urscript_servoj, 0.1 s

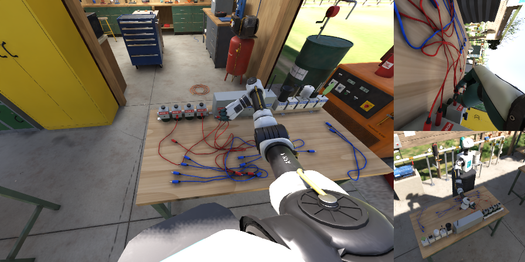R joints 49 35 47 80 -108 -151, 552 -379 94, 59 42 -69, -59 80 -2, 3, tips 13 32 124, 17 55 126, 6 45 64, -10 43 57, -22 41 52. Torso joints 395. Base. Head -22 48. Camera 72 -35 635, 61 -25 -75, -37 -93 0
servoj([0.8592, 0.6072, 0.8203, 1.3900, -1.8915, -2.6394])
rq_move(247)
set_thumb([0.013, 0.032, 0.124])
set_index([0.017, 0.055, 0.126])
set_middle([0.006, 0.045, 0.064])
set_ring([-0.010, 0.043, 0.057])
set_little([-0.022, 0.041, 0.052])
set_torso([0.395])
set_base([0.000, 0.000, 0.0000])
set_head([-0.3828, 0.8383])

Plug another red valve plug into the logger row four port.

servoj([0.7875, 0.7428, 0.8217, 1.4898, -1.8348, -2.6500])
rq_move(255)
set_thumb([0.014, 0.041, 0.122])
set_index([0.018, 0.046, 0.123])
set_little([-0.021, 0.041, 0.052])
set_base([0.000, 0.000, 0.0001])
